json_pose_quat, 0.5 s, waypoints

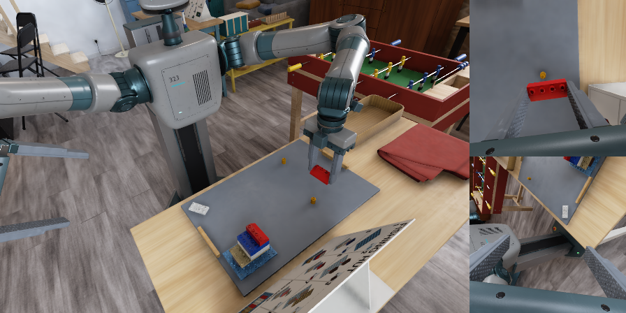R 510 -444 386, -33 66 -67, 23 -63 -74, 128. L 643 137 158, 0 0 -100, 100 5 0, 62. Camera 989 -353 732, -66 38 -65, 57 82 -10
{"right": {"position": [0.510, -0.444, 0.386], "rotation": [0.389, -0.898, -0.176, 0.108], "gripper": 0.128}, "left": {"position": [0.643, 0.137, 0.158], "rotation": [0.002, 0.690, 0.723, 0.000], "gripper": 0.062}}

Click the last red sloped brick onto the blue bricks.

{"left": {"position": [0.646, -0.060, 0.231], "rotation": [0.000, 0.703, 0.711, 0.002], "gripper": 0.051}}
